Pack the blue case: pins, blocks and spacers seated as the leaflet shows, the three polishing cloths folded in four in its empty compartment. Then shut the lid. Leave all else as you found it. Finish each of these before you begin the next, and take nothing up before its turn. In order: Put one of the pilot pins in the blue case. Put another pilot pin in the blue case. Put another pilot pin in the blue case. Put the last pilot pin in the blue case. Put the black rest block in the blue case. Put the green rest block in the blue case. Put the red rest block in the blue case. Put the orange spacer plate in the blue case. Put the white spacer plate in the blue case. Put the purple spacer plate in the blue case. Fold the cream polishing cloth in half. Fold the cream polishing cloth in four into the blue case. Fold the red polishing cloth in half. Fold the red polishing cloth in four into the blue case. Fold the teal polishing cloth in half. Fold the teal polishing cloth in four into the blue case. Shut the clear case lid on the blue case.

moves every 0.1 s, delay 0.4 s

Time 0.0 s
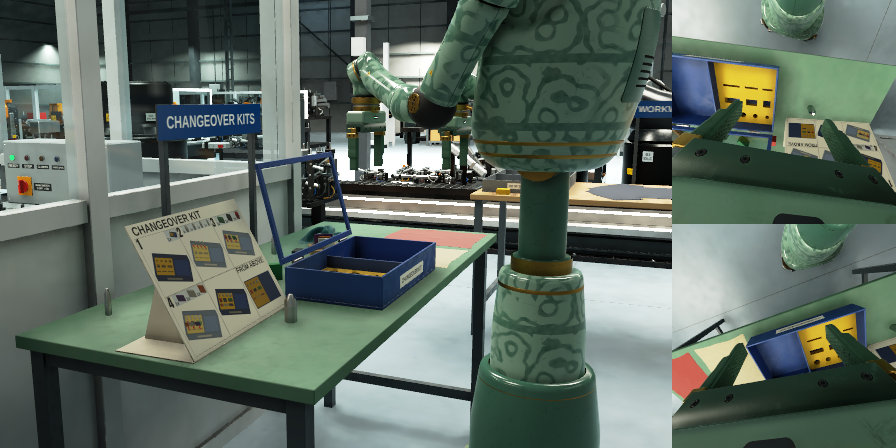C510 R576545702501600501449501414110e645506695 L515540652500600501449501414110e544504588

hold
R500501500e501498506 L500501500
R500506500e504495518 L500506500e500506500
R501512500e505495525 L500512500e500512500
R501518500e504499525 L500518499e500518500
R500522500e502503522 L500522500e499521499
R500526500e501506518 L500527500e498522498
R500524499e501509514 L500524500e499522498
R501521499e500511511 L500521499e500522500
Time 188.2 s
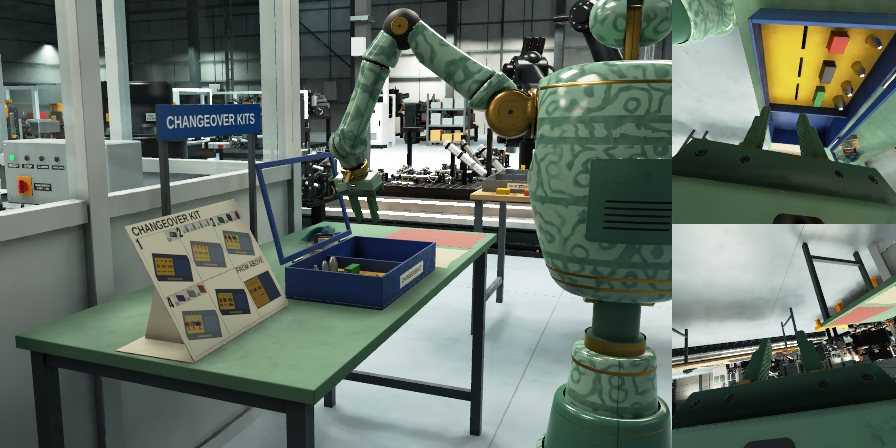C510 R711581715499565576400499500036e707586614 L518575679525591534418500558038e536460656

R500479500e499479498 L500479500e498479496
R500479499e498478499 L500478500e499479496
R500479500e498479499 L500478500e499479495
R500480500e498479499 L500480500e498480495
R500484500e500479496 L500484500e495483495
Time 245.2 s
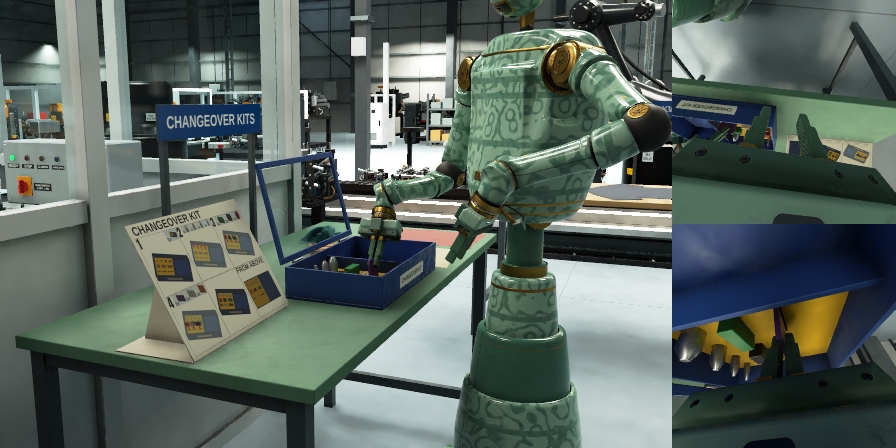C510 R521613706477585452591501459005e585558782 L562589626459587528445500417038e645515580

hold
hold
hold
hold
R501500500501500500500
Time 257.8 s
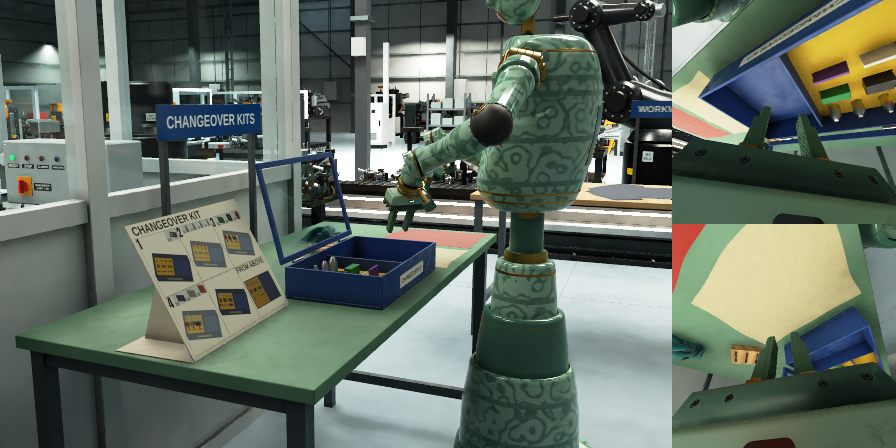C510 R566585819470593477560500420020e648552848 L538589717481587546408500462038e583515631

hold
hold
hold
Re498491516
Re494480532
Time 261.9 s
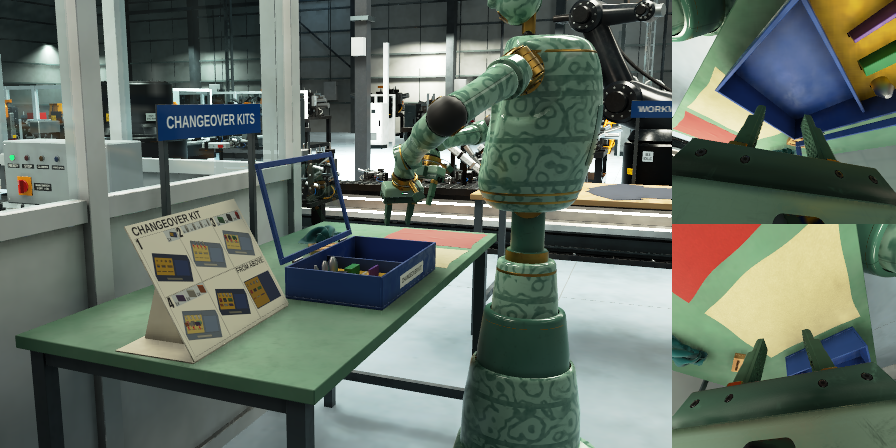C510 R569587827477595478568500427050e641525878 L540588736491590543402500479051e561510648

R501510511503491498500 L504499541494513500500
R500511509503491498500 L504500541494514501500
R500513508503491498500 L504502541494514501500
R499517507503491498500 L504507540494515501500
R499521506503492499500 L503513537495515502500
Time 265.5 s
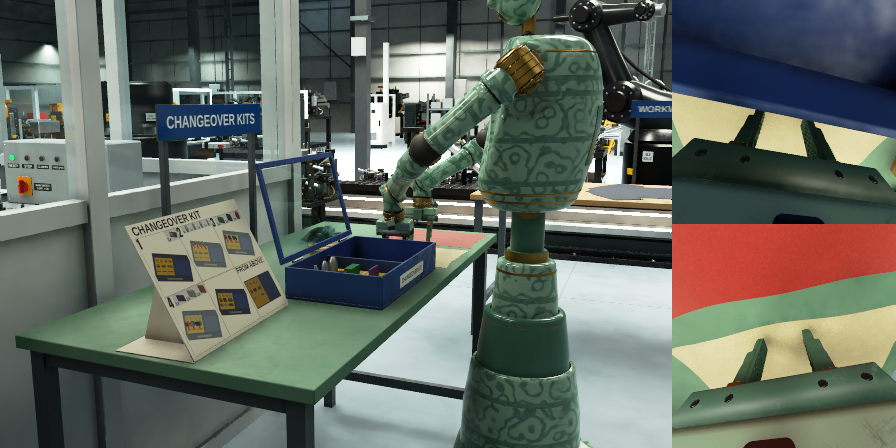C510 R570626839494599484591499458050e634537866 L545625788507598516409500541051e558534719

R501502499 L500503500
R500503500
R499503500
R500503500
R500503500500499500500
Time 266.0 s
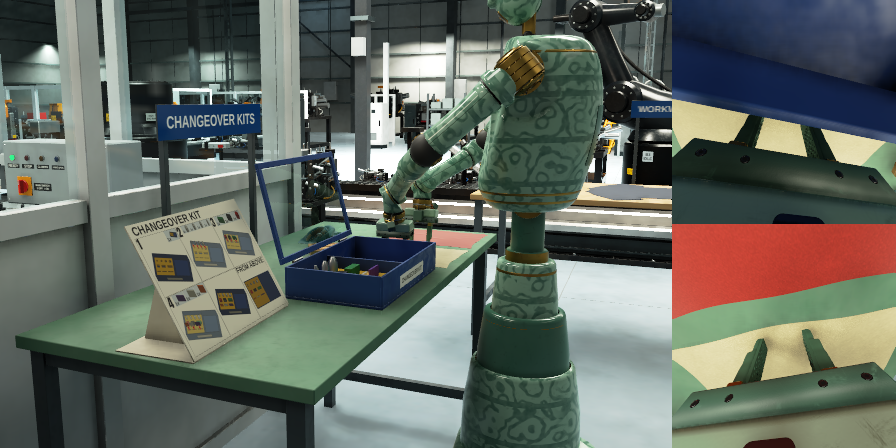C510 R570627839493599484591499458050e634537866 L545626788507598516409500541050e559534720

hold
hold
R500503500500500500493 L501502499500500500493
hold
R501502500500500500493 L500502500500500500493
R501502500500500500493
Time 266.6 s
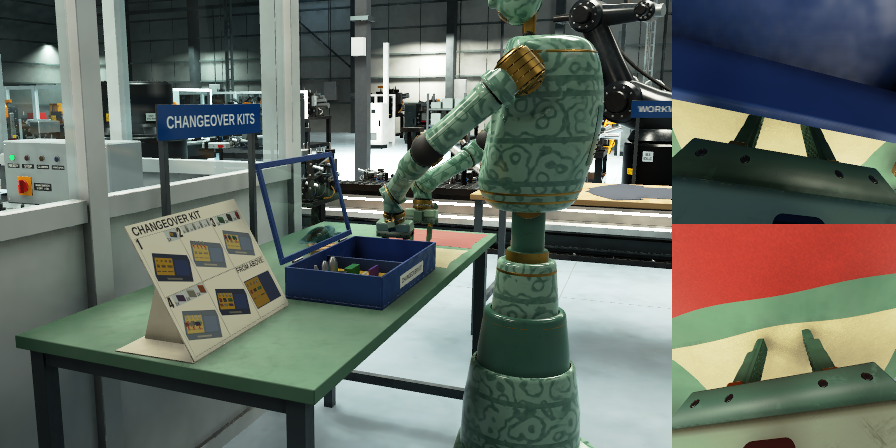C510 R570627839493599485591500459050e633538866 L545626788507598516409500541050e559534720

R501502500500500500493 L500503499500500500493
L500502499
R500502500500500500493 L500502499499500500493
hold
R501502500500500500493 L500503500500500500493
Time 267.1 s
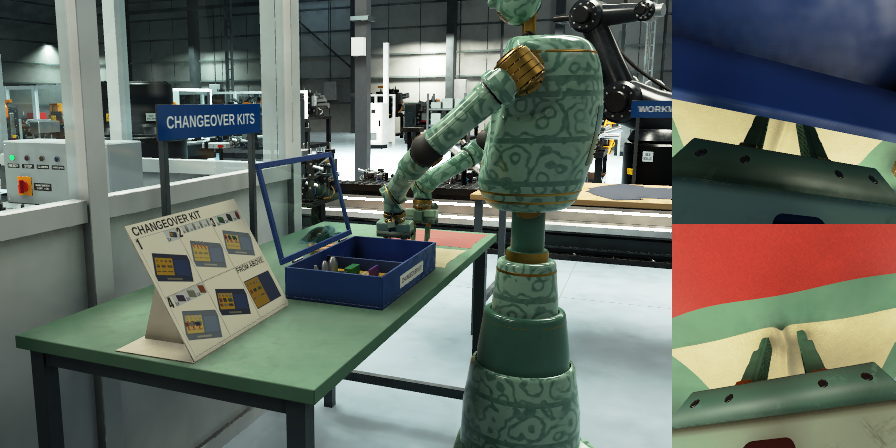C510 R570627839493599485591500459037e634538866 L545626788507598516409499541037e559534720

hold
R500502500500500500493 L501502499500500500493
hold
R500503501500500500496 L500502499500500500497
hold
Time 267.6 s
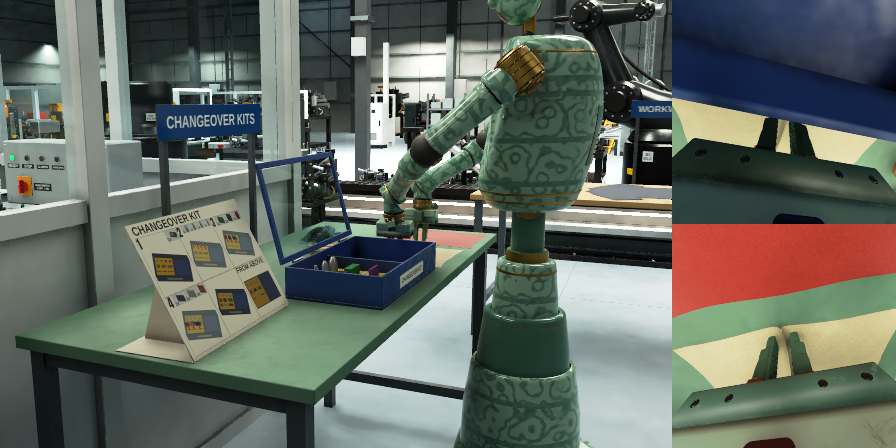C510 R570627839493599485591500459018e634538866 L545627788507598516409500541016e559534720

R501502500500500499497 L501503499500500499497
hold
hold
hold
R501502500500500500497
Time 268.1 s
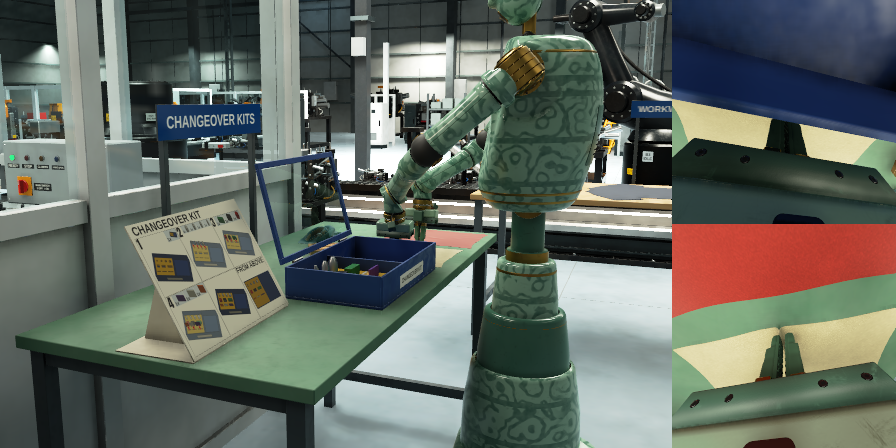C510 R570627839493599484591500459006e634538866 L545626788506598516409499541003e559534720

L500502499
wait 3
R501503500 L501503499
hold
R501502500
hold
hold
R501498500 L500498499
R501492500 L500492499
R500484501 L500484500
R500478501 L500478500
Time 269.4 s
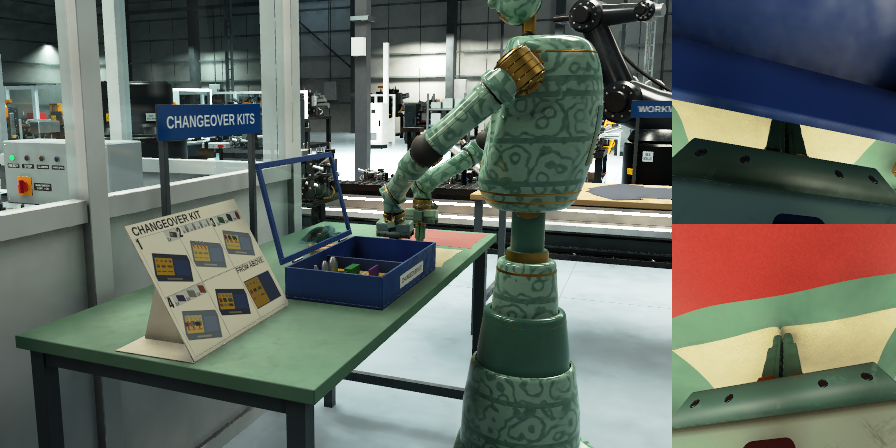C510 R570627839493599484591500459002e633537866 L545626788507598516409500541002e559534720

R500473500 L499472501
R499468501500501500500 L499469501
R498466501 L497467501
R498467501 L497466502
R497467502 L495466503499501500500
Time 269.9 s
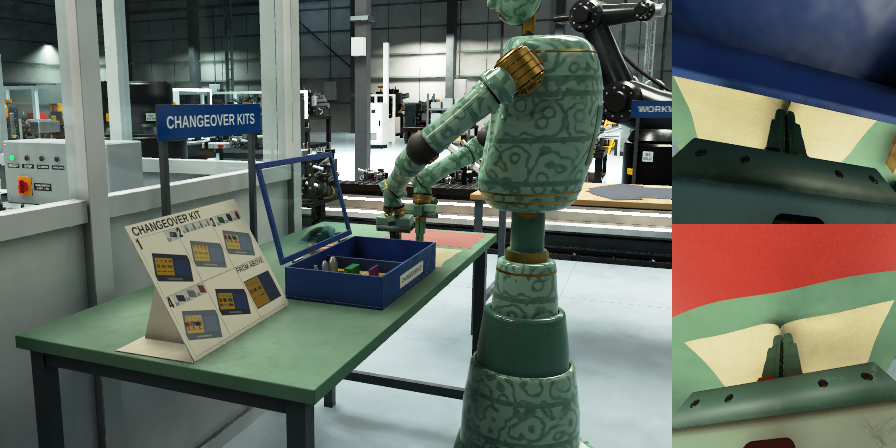C510 R570622839493599485591500459002e635535869 L545622788507598516409500541002e556532717

R495467503500501499500 L494467504
R493469505500502499500 L490469506500502500500
R491471507500502500500 L487471508500503500500
R487475508500503500500 L482475511500503500500
R484480510500504500500 L478480514500503500500
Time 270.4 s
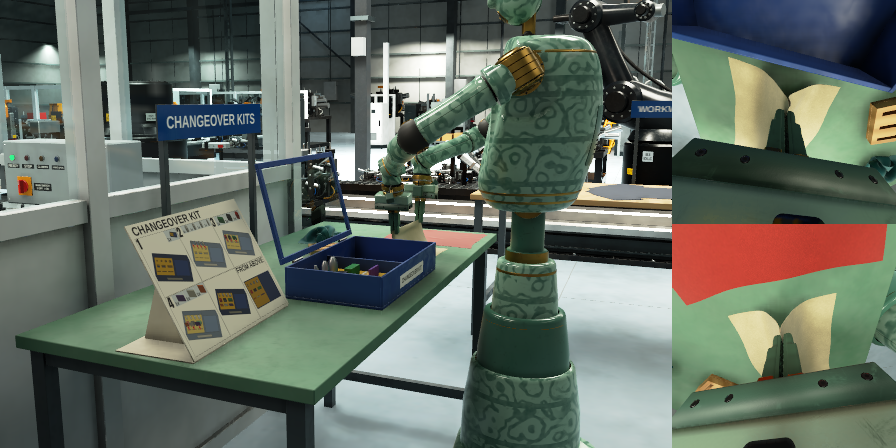C510 R569603840493599485591500458002e636528875 L543603789507598516409500542002e549524713

R481486512500504500500 L475486516500504500500
R480490513500504500500 L473490516500504500500
R482494511500503500500 L476494515500503500500
R485497510500503500500 L480497512500503501500
R489498507 L485499509
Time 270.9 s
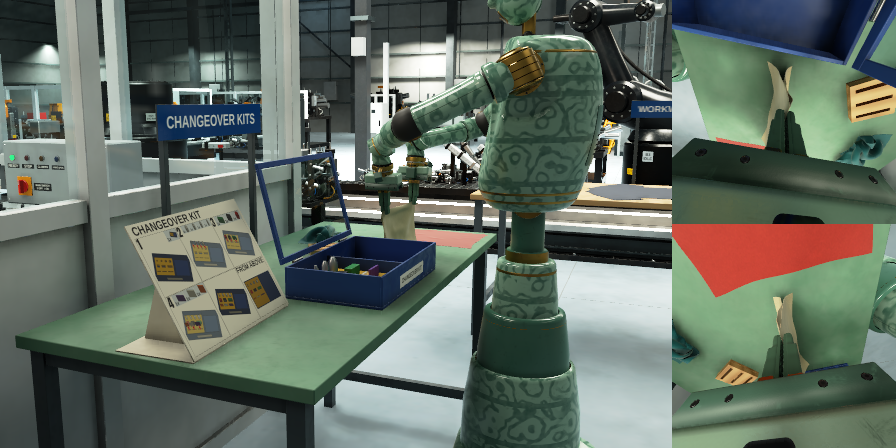C510 R563589844492599485589500454002e633522878 L535589794508598516411500546002e546516717

R493499505 L489499507500501501500
R496500502501501500500
L498499501
hold
hold
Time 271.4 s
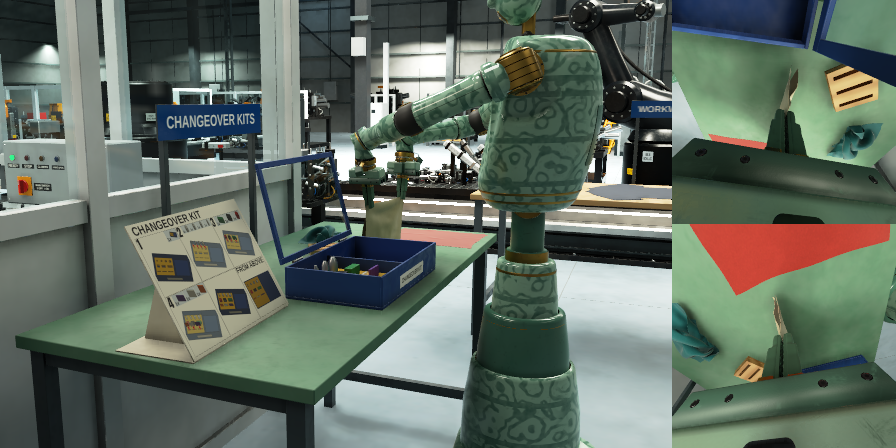C510 R554586849492599485586499449002e627521877 L524586801509598515414501551002e549514730

hold
hold
hold
hold
hold
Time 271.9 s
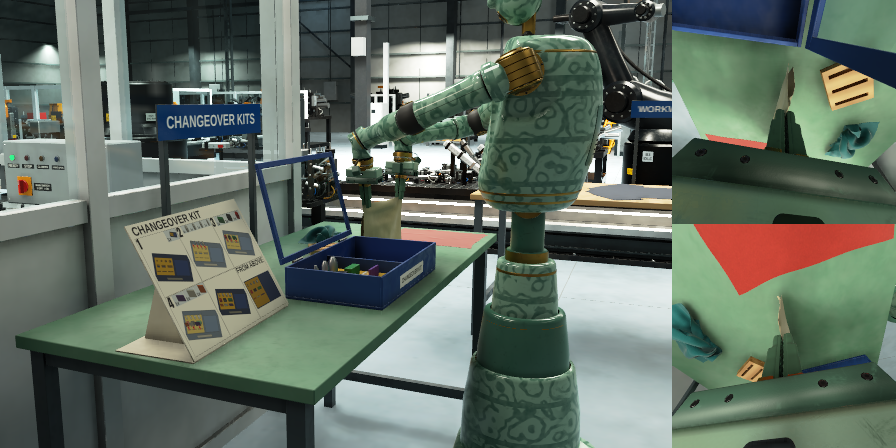C510 R553586850492599486585500448002e626521876 L522586802509599515414500552002e550513732

hold
hold
hold
hold
R504501498 L504501497
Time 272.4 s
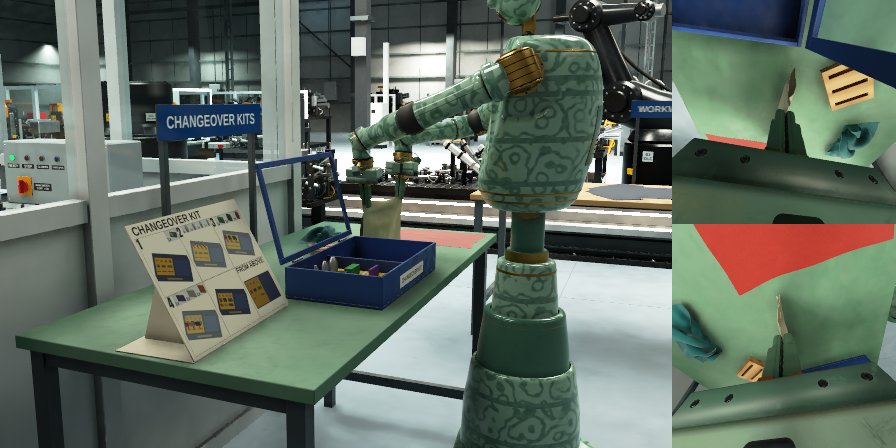C510 R553586850492599486585500448002e626521876 L522586802509599515414500552002e550513732

R509502495 L509503494
R515504491499500500500 L515504491e492502481
R519505489 L519506488
R522507487 L522507487
R524509486 L524509486
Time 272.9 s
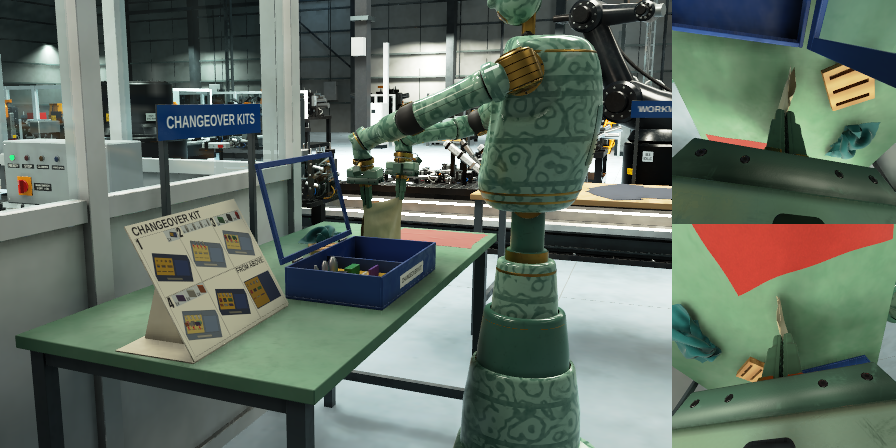C510 R553586850492599486585500448002e626521876 L523586802509599515414500551002e550513731

R525510486 L525510485501500499500
R524511486 L524511485
R523513486 L523513486
R523514487 L523515487
R522516488 L522516488
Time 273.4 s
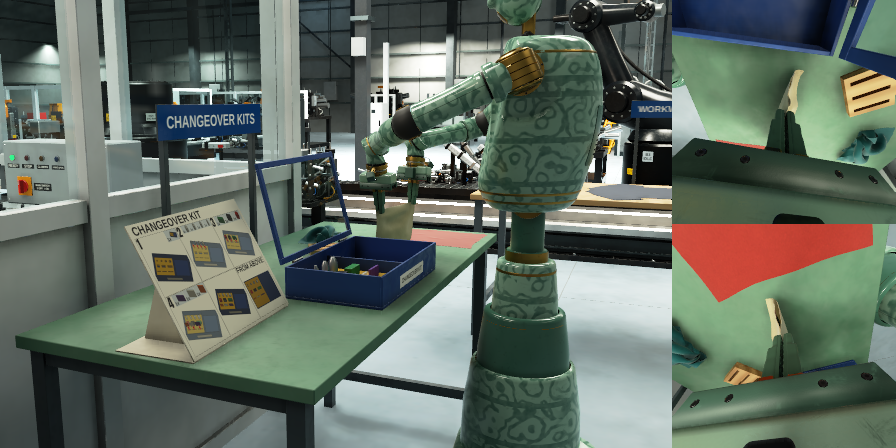C510 R563590844491599485586500448002e633522878 L533589796508599515414500551002e547516720

R520518488 L520518488
R519520489 L518520488
R518521489 L518522489
R516522490 L517522490
R515523491500500501500 L516523491
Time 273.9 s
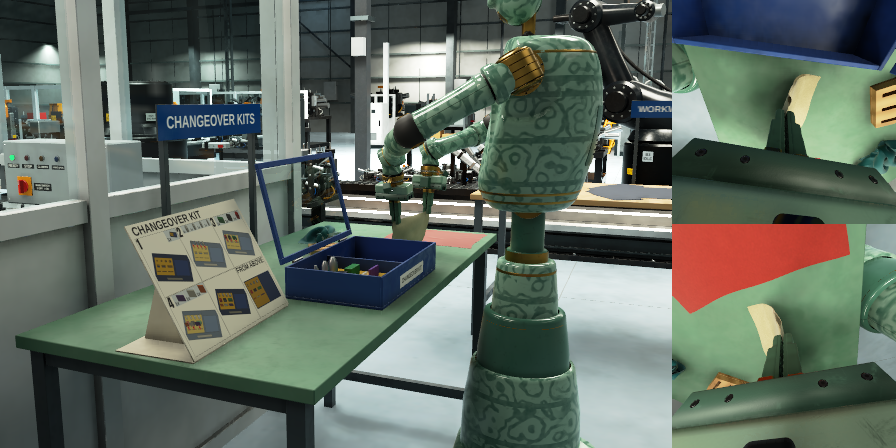C510 R576598836492599485586500448002e641524878 L546598789509598516414500551002e547521711

R515524492 L515524491
R516524491 L514524491
R515523491 L514524491
R515523491 L515523491
R515520491 L516520491e507508498
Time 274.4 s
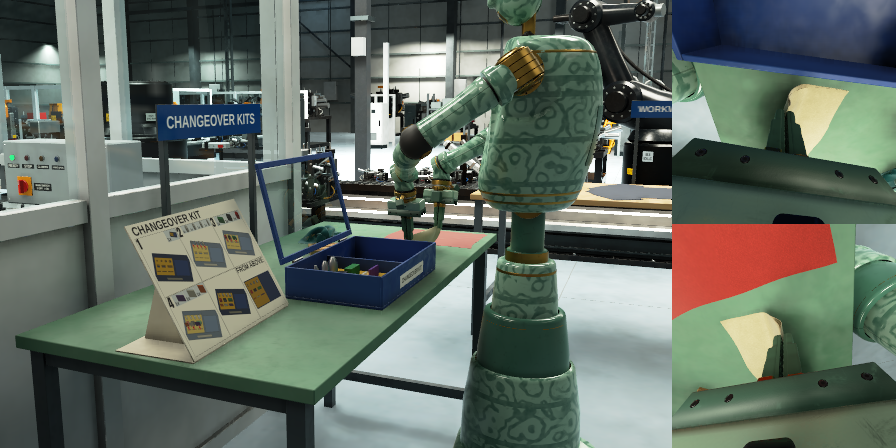C510 R585611831491599485586500448002e646529876 L555610783509598516414500551002e551528707

R515516491 L515516491
R513511493 L512511492
R510507494 L510507494
hold
R502500499 L502501499
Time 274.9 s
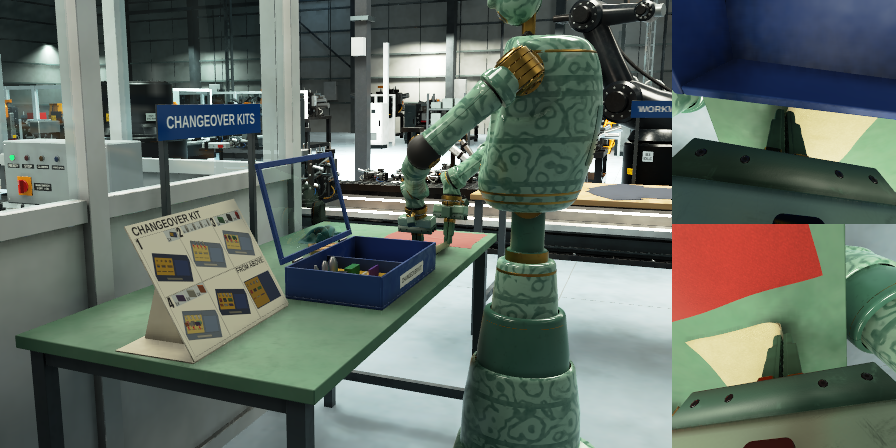C510 R593623827491599485586500448002e649534872 L563622779509598516414500551002e555534706

hold
hold
R504499497500500500540 L505498497499500500540
R509497495500500500540 L510497494499500501540
R513493492500500499540 L513494491500500501540
R514488491500500499515 L516488491500500500515
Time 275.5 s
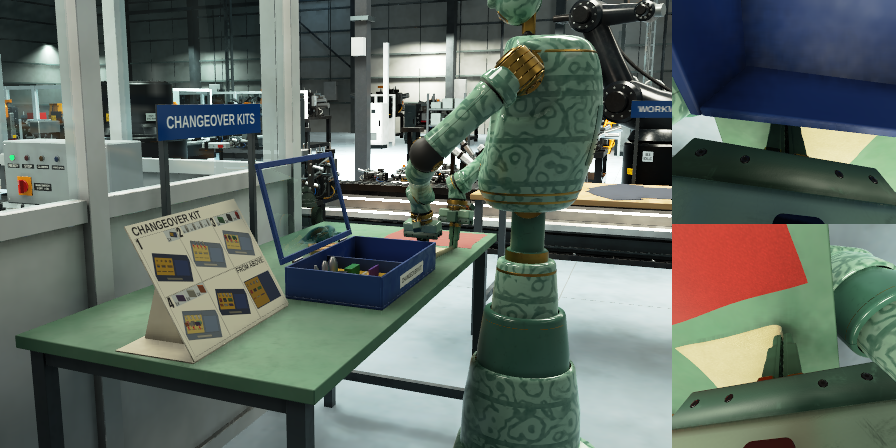C510 R597625825491599485586500448002e651536871 L566625777509598516414500551002e557536704

R508479494500498500500 L512478493500498500500
R500471500500495500500 L507471496500495500500
R487472506499491500500 L503473500500491499500
R477479511499487500500 L501478504500488499500
R470486512499484500500 L501485506500485499500
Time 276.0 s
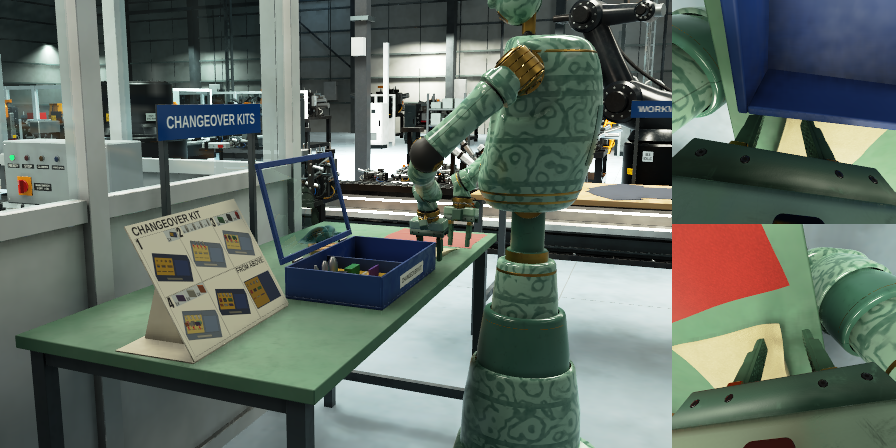C510 R601622822492599485586500448050e654535871 L571622774508598515414499551050e556536701

R468490512499483500500 L501490507501483500500
R468493511499483501500 L501494508501483500500
R468495510499483501500 L501496509501482500500
R468497508499482500500 L501497511501482500500
R468498508500482500500 L501497512501483500500
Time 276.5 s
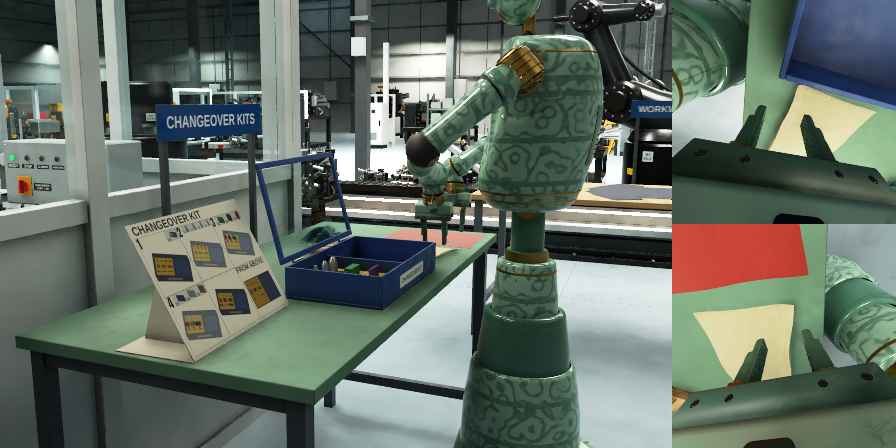C510 R595611824494598483593500462050e649529876 L573610774507598517407500538050e554533697

R469498506499483501500 L501498513501483500500
R472498504499483501500 L501499513502483500500
R474498501500483500500 L502499513502483501500
R476499499500483500500 L503499513501483501500
R478500498499483500500 L503500514501482501500
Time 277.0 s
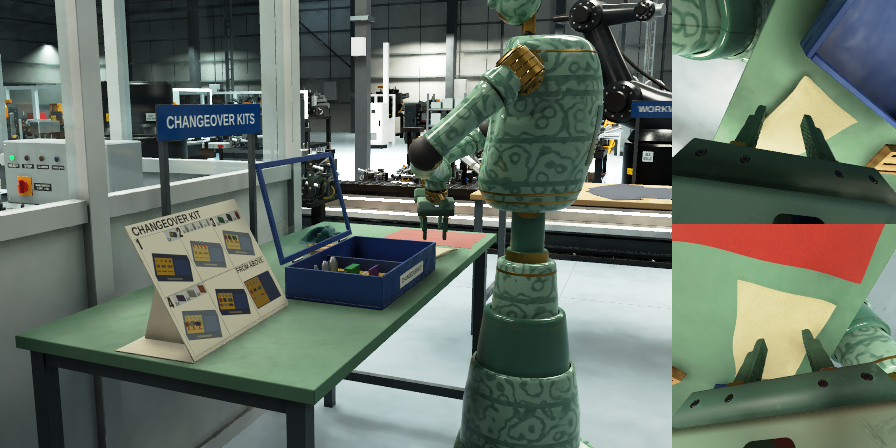C510 R576608830500598480600499498050e635529874 L574607779500598520400500503050e556536700

R480501497499482500500 L504501514501482500500
R483501494499482500500 L505501514501483500500
R486501492500483500500 L505501514501483501500
R490502490500483500500 L506502513501483502500
R492503488500483500500 L506503513501483501500
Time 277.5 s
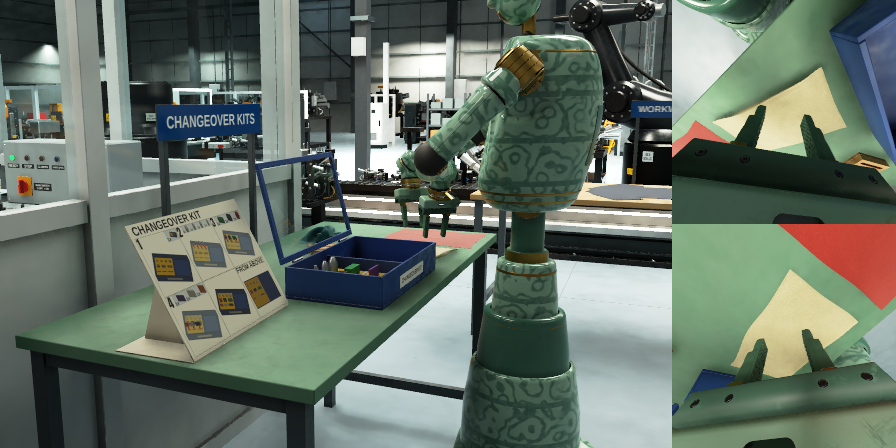C510 R564608830506598479596499526050e622530867 L574607786494598521404500474050e561540706

R495504488499483500500 L505504513501483501500e513506515
R496505488499483500500 L505505512501483501500e513505516
R497506488500483500500 L504507512501483501500
R498507488500483500500 L502508512501483501500
R499508489500485500500 L502508510501485501500
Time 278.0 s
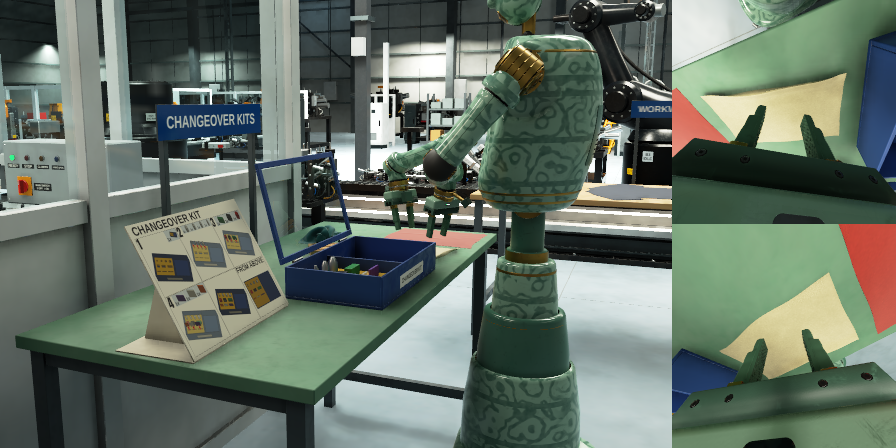C510 R556609826515597481581499559050e611531859 L577608794486597519419500441050e568544714

R500509491500487500500 L501508508500487501500
R500508494500491500500 L500507506500491500500
R500506496500494500500 L500506504500494500500
hold
L501500501501499500500
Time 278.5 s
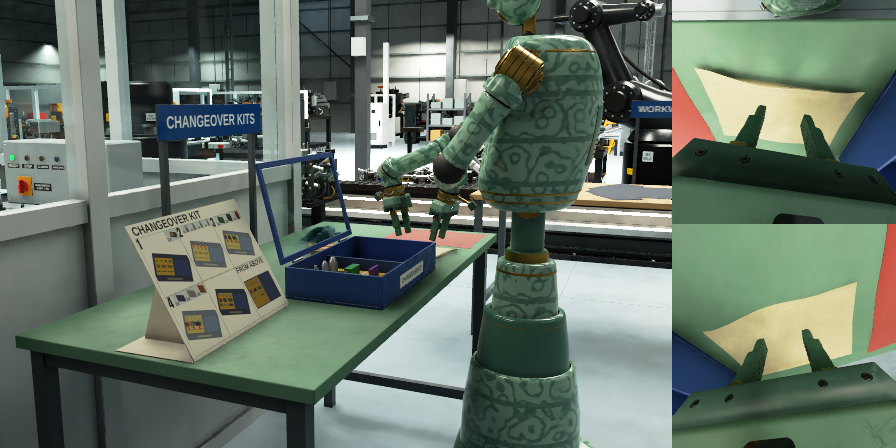C510 R554613819521597485559500581050e606533851 L579612800479597515441500419050e576547722

hold
L500500500
R500501500 L500501499
R500505499 L499505500
R499510498500499500500 L498510501
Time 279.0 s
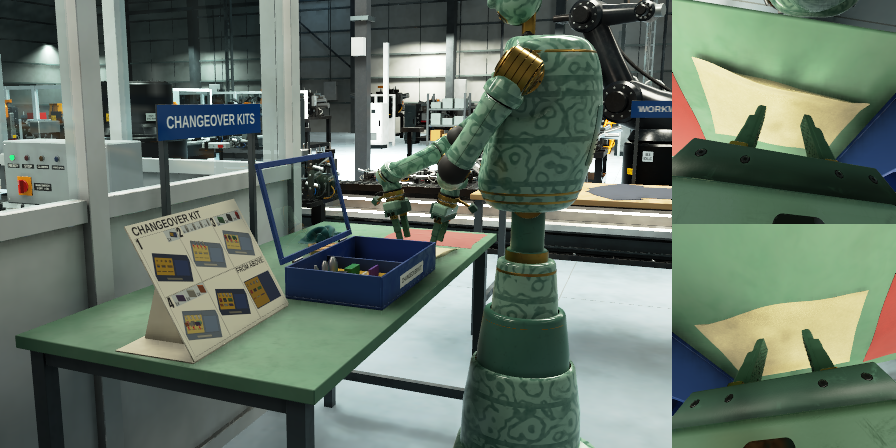C510 R554615818522597487550500586050e604534847 L579615802478597513450500413050e579547725

R499513498 L498513502
R499514499 L498513502
R499513500 L499512501
R499510500 L499510500
R500506500 L500506500
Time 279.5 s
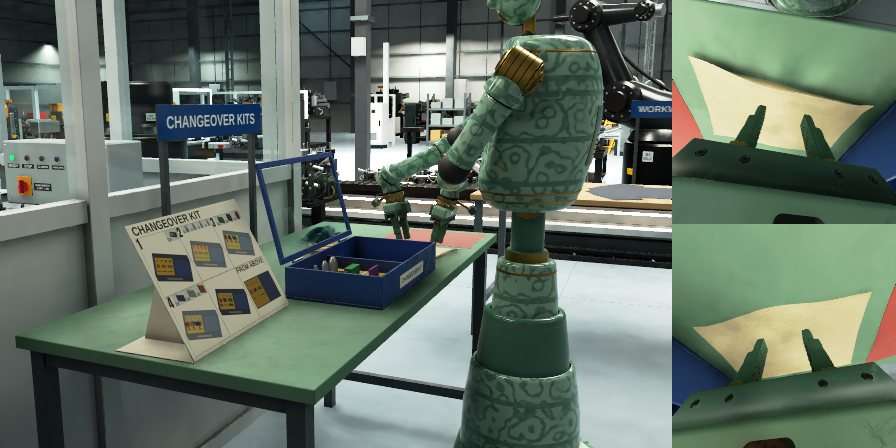C510 R554618817523597487550500587050e604535846 L578617803478597513450500413050e579547726

R500504500 L500503500
R500503500 L500503500
R500502500 L500503499
R500502500 L500502499
R500502499 L500502500
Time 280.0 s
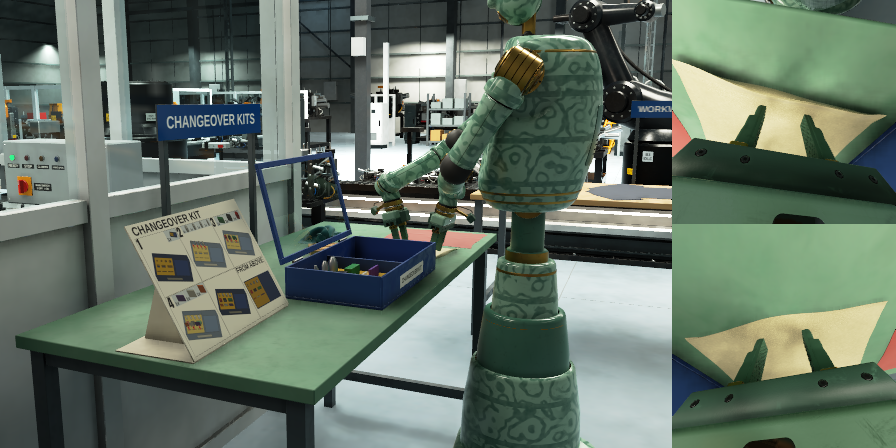C510 R553624817523597487550500587050e602537841 L577623803478597513450500413050e581548728

R500502499 L501502500
R500502500 L501502500
R501503500 L500503500
R500503500 L500503500
R500502500 L500502500
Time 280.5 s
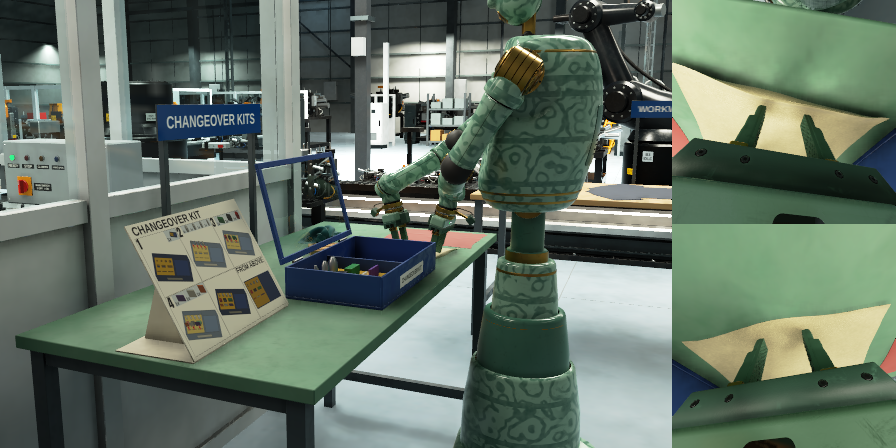C510 R553625817523597487550500587050e602537839 L577625803478597513450500413050e581548728

R500502500 L501502500
R500503500
hold
L500502499
hold
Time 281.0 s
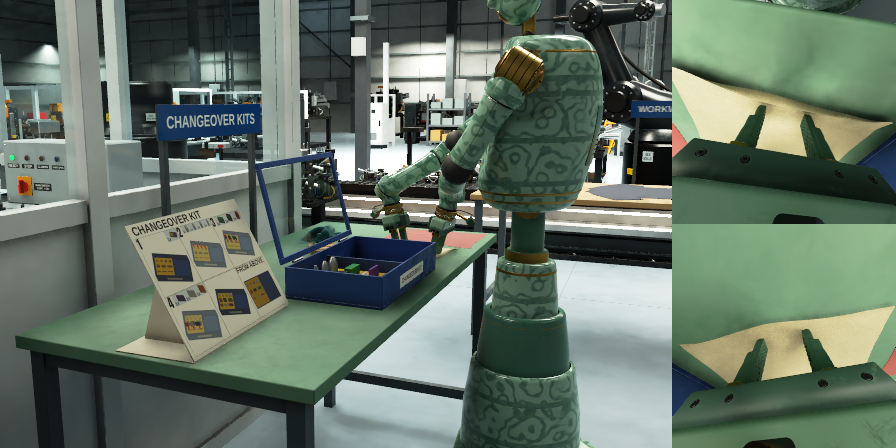C510 R553627817523597487550500587050e602537838 L577626803478597513450500413050e582548728

hold
R501503500500500500493 L500502499499500500493
L500503499
R501502500 L500503499499500500493
R501502500501500500493
L500503499499500500493
R500503500500500500493
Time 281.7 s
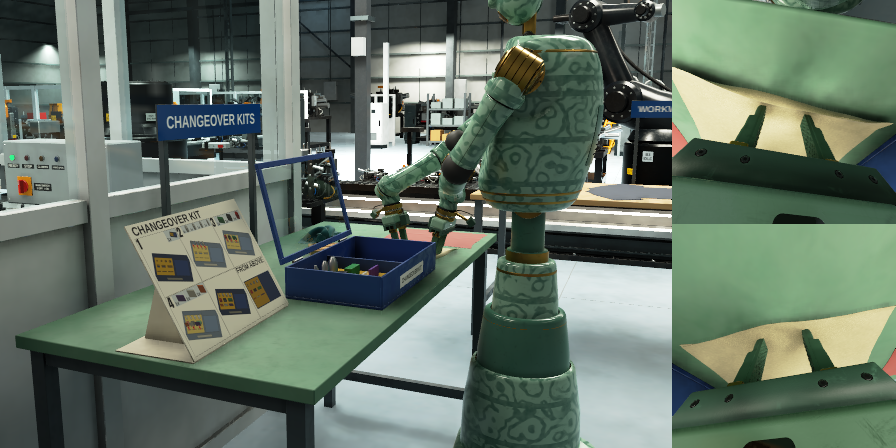C510 R553627817523597487550500587050e601537838 L578626803478597513450500413042e582548728

L500502499500500500493
R501502501500500500493
L499503499499500500493
R501503501500500500493
L500503498499500500494
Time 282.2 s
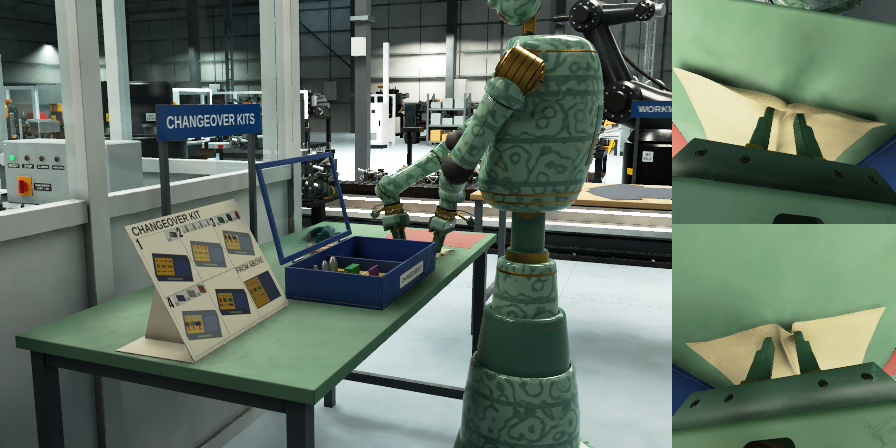C510 R553627817522597487550500587029e601537838 L578626803478597513450500413029e582548729

R501503500500500500494
L500503499500500500497
R501502500501500500496
L500502499500500500497
R501503501500500500497
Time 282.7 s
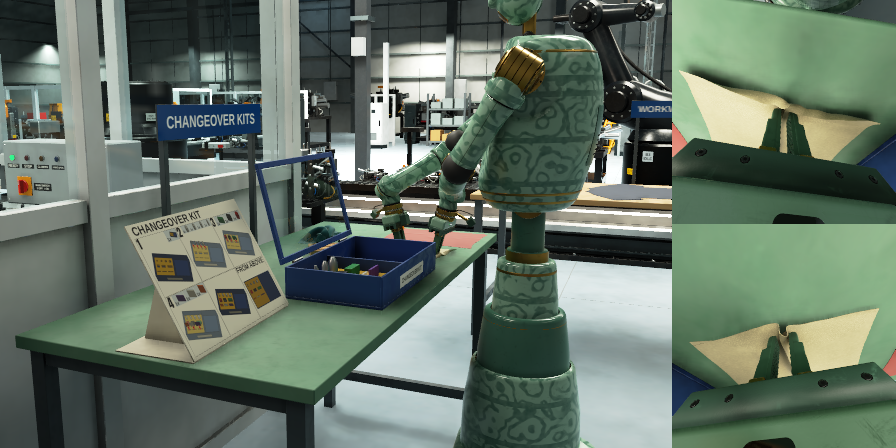C510 R553627817522597487550500587016e602537838 L578626803478597513450500413010e582548729

L501503499
hold
hold
hold
hold
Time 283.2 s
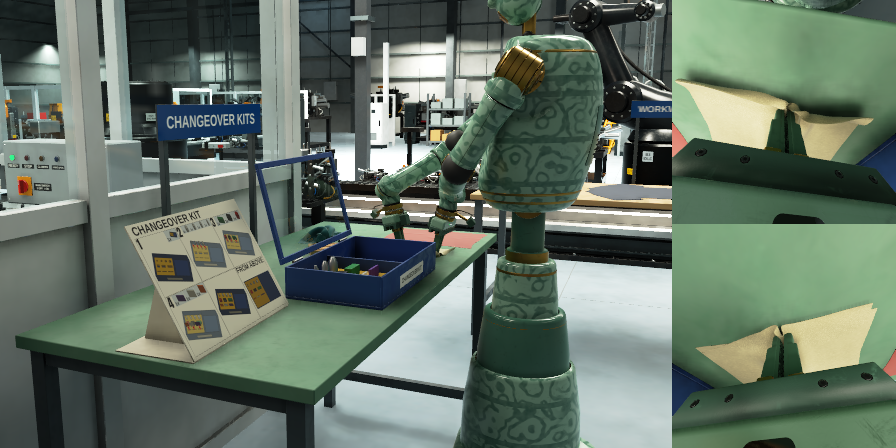C510 R553627817522597487550500587003e602537838 L577626803477596513450500413002e582548728

hold
hold
R501502501
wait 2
R501498501 L500498499
R501492501 L500492499
R501484501 L500484500
R501477500 L500477500
R500471500500501499500 L500471500499501500500
R500467501500502499500 L499467500
